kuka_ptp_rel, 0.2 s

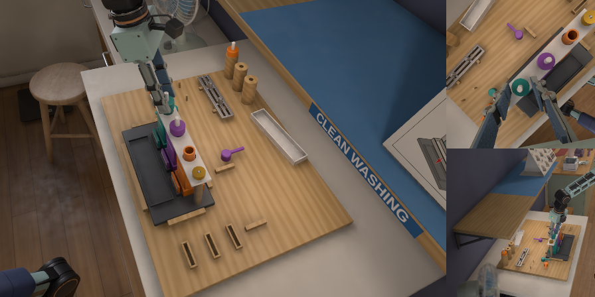R joints 11 23 31 92 -29 66 79, 557 49 174, 16 -21 -96, -76 -65 2, 42. Torso joints 308. Base. Camera 250 -398 671, 48 41 -78, 72 -69 8

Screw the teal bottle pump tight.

PTP_REL {A1 7.79, A2 4.77, A3 6.47, A4 -5.94, A5 5.85, A6 5.39, A7 -27.07}
